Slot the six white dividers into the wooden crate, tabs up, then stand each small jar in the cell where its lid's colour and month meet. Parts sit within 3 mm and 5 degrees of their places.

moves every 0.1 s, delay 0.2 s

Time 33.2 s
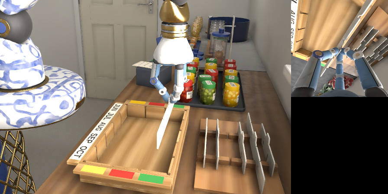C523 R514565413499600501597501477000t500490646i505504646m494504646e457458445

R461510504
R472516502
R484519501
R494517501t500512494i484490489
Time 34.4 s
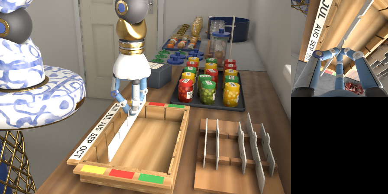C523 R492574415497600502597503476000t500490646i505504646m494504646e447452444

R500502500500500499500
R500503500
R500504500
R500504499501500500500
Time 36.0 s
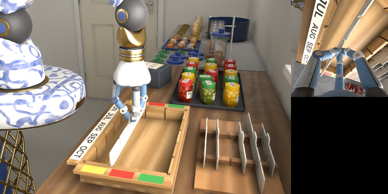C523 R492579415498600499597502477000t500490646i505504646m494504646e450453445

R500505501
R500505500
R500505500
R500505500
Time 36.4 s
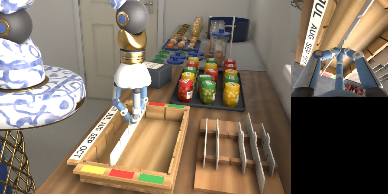C523 R493580415498600499597502477000t500490646i505504646m494504646e451454444

R500504500e505504503
R500505500e505504503
R500505500
R500505500
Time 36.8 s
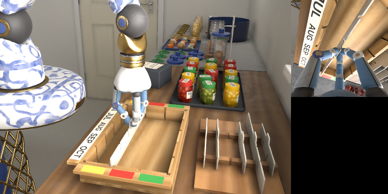C523 R493583415498600499597502477000t500490646i505504646m494504646e453455445

R500505500
R500505500
R500505500
R500505500
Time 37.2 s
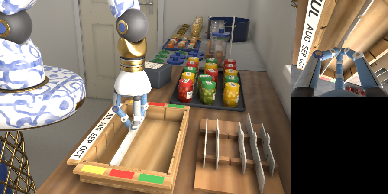C523 R493585415498600499597502477000t500490646i505504646m494504646e455456444

R500504500
R500504500
R500503500
hold
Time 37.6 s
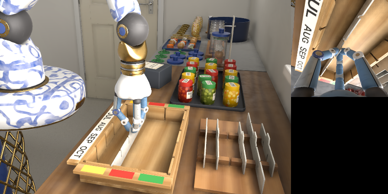C523 R493587415498600499597502477000t500490646i505504646m494504646e456457444

hold
R500500500
hold
hold
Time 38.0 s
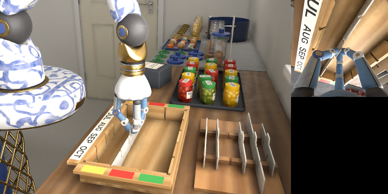C523 R493587415498600499597502477000t500490646i505504646m494504646e457458444

hold
R500500500
hold
hold
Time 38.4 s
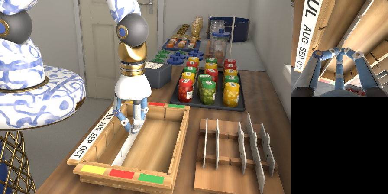C523 R493587415498600499597502477000t500490646i505504646m494504646e457458444

hold
Rt500510495i488492491m511492492
Rt500504498i496496497m504497497
Rt500499500i502500500m498500500
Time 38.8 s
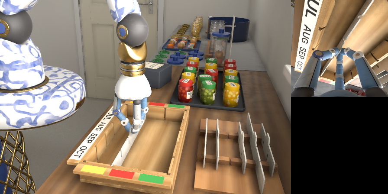C523 R493587415498600499597502477000t500490646i505504646m494504646e456458444

Rt500499500i503500500m497500500
Rt500499500i503501500m497501500
Rt500498500i503501500m497501500
Rt500496500i505502500m495502500
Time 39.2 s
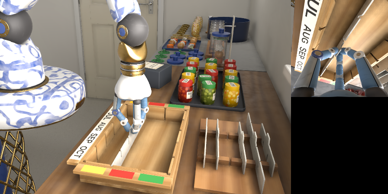C523 R493587415498600499597502477004t500488646i508505646m492505646e456458444

Rt500494500i507503501m494503501
Rt500497500
hold
R500499500i501501500
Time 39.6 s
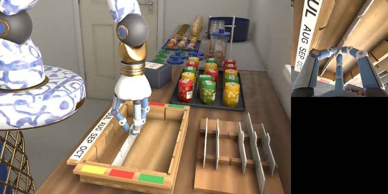C523 R493588415498600499597502477016t500483646i513507646m487507646e457458444

R500491500
R500481500
R507476499
R516477498
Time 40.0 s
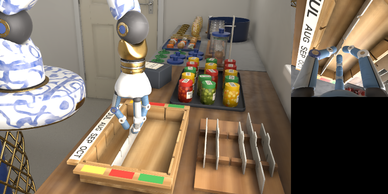C523 R493585415498600499597502477018t500483646i515509647m485508647e455457444

R531482496500500499500
R545488494
R553495494500499498500
R555499493499499497500
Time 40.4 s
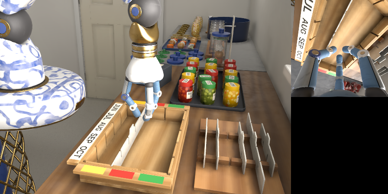C523 R503576414499600499597501477018t500483646i515509647m485508647e453455446

R555499493
R555500493499500497500
R556501493
R556500493500500497500
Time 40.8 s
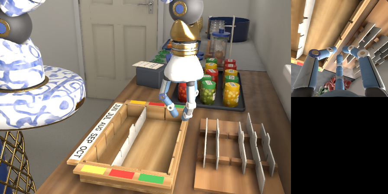C523 R527575411501600498597499477018t500483646i515509647m485508647e465464445

R555500493500499496500
R555501493499499496500
R554503493499500497500
R551506493500500497500
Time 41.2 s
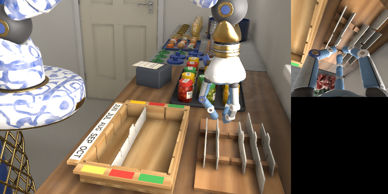C523 R551575408504600498597495478018t500483646i515509647m485508647e478479441

R536511495500500497500
R520514497
R508509499
R503504499
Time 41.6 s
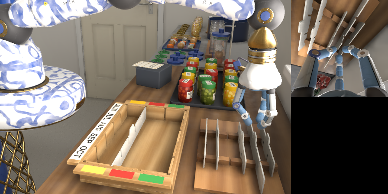C523 R569578405506600497597493478018t500483646i515509647m485508647e488503434

hold
hold
R500507500
R500515500
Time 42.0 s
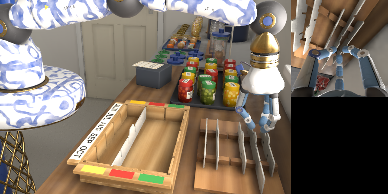C523 R570580405507600497597492478018t500483646i515509647m485508647e489508433

R500518499
R500515499499500499500
R500509500
hold
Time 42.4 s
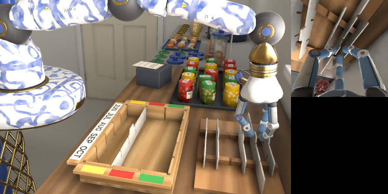C523 R570586405508600497597492478018t500483646i515509647m485508647e490510433

hold
hold
Rt500505500i496497500m504498500
hold
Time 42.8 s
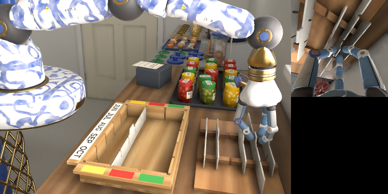C523 R571588405508600496597491478018t500483646i515509647m485508647e490510434

Rt500505500i495497500m505498500
Rt500505500i495498500m505498500
Rt500505500i495498500m505497500
Rt500499500i495497500m505497500
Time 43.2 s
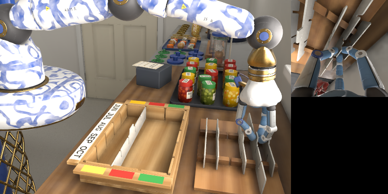C523 R571587405508600496597491478009t500488647i511506647m489506647e490510434

Rt500499499i494496499m505496499
Rt500505498i495496497m505497497
Rt500511496i490494493m510494493
Rt500516493i485491489m515491489
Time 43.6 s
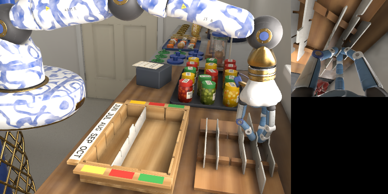C523 R571587405508600496597491478003t500487647i507504648m493504648e490510433

R500496500t500515492i484490488m516490488
R500488500m515490489
R499477500
R498465500
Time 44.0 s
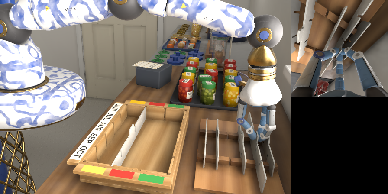C523 R570586405508600496597491478000t500490647i506504646m494504646e490509433

R492462501501500501500
R482464502
R470472503501500501500e482449515
R457481504501500502500
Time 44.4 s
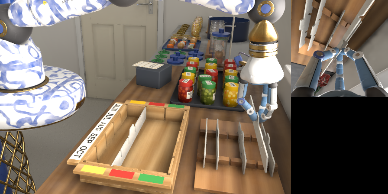C523 R568572405508600497597492478000t500490647i505504646m494504646e488501434

R449490505
R445496505501501503500
R443499505
R444500506501500503500
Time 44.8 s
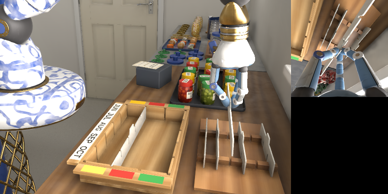C523 R549565407507600498597493478000t500490647i505504646m494504646e477478441

R444501506501500503500
R444502505501501503500
R449507505501501503500
R458513504501500503500
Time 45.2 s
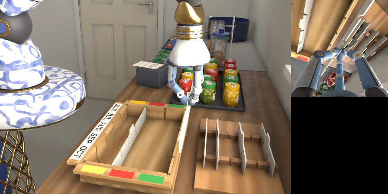C523 R524565410504600499597496477000t500490647i505504646m494504646e462462444

R471518502
R486520501500500502500
R495516500
R499508500
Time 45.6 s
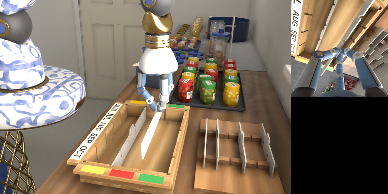C523 R508571412502600501597498477000t500490647i505504646m494504646e454456444

hold
hold
hold
R500502499
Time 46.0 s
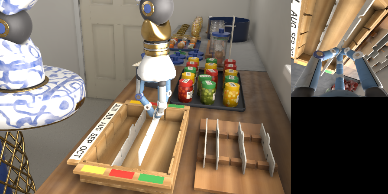C523 R508574412501600500597499477000t500490647i505504646m494504646e456457444

R499504499
R499504500
R500504500
R500504499
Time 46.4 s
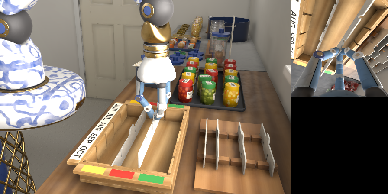C523 R507576412501600500597500477000t500490647i505504646m494504646e456457443

R500503499
R500502499
R500502498
R500504499498500500500
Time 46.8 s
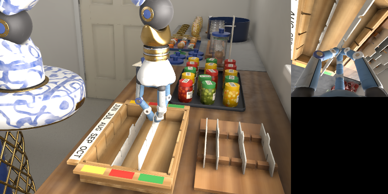C523 R507577411501600500597500477000t500490647i505504646m494504646e457458443

R500505501497500500500
R500503501
R500501500499500501500
hold
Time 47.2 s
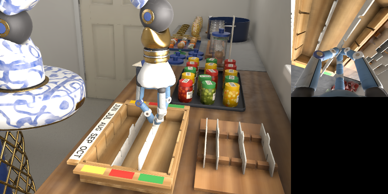C523 R508579411501600498597499477000t500490647i506504646m494504646e458459444

hold
hold
R500501500
R500504500501500500500
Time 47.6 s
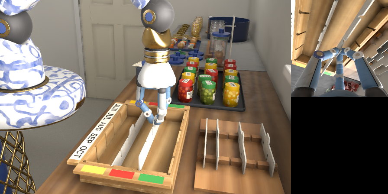C523 R508579411500600497597500477000t500490647i506504646m494504646e459459444

R499505500
R499505499e504503502
R499505499
R500505499
